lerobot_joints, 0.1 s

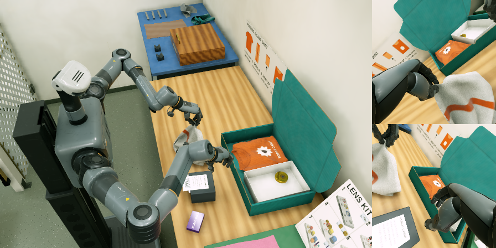R joints 68 82 -72 127 65 -49 43, 556 -152 181, -1 0 -100, 88 48 0, 45, tips 17 16 124, 26 77 125, 6 78 125, -15 78 121. L joints 66 79 -76 137 39 -66 83, 527 137 176, 8 0 -100, -99 7 -8, 0, tips 18 -43 121, 25 -58 125, 6 -58 124, -13 -53 121. Torso joints 632. Base. Camera 296 -936 1214, 13 71 -69, 97 -23 -6
{"right_j1.pos": 68.3, "right_j2.pos": 81.6, "right_j3.pos": -72.4, "right_j4.pos": 127.4, "right_j5.pos": 65.1, "right_j6.pos": -49.2, "right_j7.pos": 43.4, "right_grip.pos": 47, "right_thumb_x.pos": 17.0, "right_thumb_y.pos": 16.3, "right_thumb_z.pos": 123.7, "right_index_x.pos": 26.3, "right_index_y.pos": 77.5, "right_index_z.pos": 124.9, "right_middle_x.pos": 5.6, "right_middle_y.pos": 78.1, "right_middle_z.pos": 124.7, "right_ring_x.pos": -15.4, "right_ring_y.pos": 78.2, "right_ring_z.pos": 121.0, "left_j1.pos": 66.3, "left_j2.pos": 79.0, "left_j3.pos": -76.1, "left_j4.pos": 137.4, "left_j5.pos": 39.5, "left_j6.pos": -66.4, "left_j7.pos": 83.3, "left_grip.pos": 0, "left_thumb_x.pos": 17.5, "left_thumb_y.pos": -42.7, "left_thumb_z.pos": 121.5, "left_index_x.pos": 24.5, "left_index_y.pos": -58.3, "left_index_z.pos": 124.6, "left_middle_x.pos": 5.6, "left_middle_y.pos": -58.3, "left_middle_z.pos": 124.2, "left_ring_x.pos": -13.1, "left_ring_y.pos": -52.8, "left_ring_z.pos": 120.7, "t1.pos": 632.4, "forward.pos": 0.0, "left.pos": 0.0, "turn_left.pos": 0.0}

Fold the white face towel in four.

{"right_j1.pos": 68.4, "right_j2.pos": 81.7, "right_j3.pos": -72.3, "right_j4.pos": 127.5, "right_j5.pos": 65.3, "right_j6.pos": -49.3, "right_j7.pos": 43.3, "right_grip.pos": 47, "right_thumb_x.pos": 17.1, "right_thumb_y.pos": 15.5, "right_thumb_z.pos": 123.8, "right_index_x.pos": 26.4, "right_index_y.pos": 77.5, "right_index_z.pos": 124.9, "right_middle_x.pos": 5.6, "right_middle_y.pos": 78.0, "right_middle_z.pos": 124.7, "right_ring_x.pos": -15.6, "right_ring_y.pos": 78.3, "right_ring_z.pos": 120.9, "left_j1.pos": 70.3, "left_j2.pos": 84.7, "left_j3.pos": -74.4, "left_j4.pos": 139.3, "left_j5.pos": 44.5, "left_j6.pos": -63.7, "left_j7.pos": 80.0, "left_grip.pos": 0, "left_thumb_x.pos": 20.5, "left_thumb_y.pos": -65.8, "left_thumb_z.pos": 109.4, "left_index_x.pos": 23.6, "left_index_y.pos": -40.6, "left_index_z.pos": 117.4, "left_middle_x.pos": 5.6, "left_middle_y.pos": -49.8, "left_middle_z.pos": 120.2, "left_ring_x.pos": -13.2, "left_ring_y.pos": -52.7, "left_ring_z.pos": 120.7, "t1.pos": 631.2, "forward.pos": 0.0, "left.pos": 0.0, "turn_left.pos": 0.0}
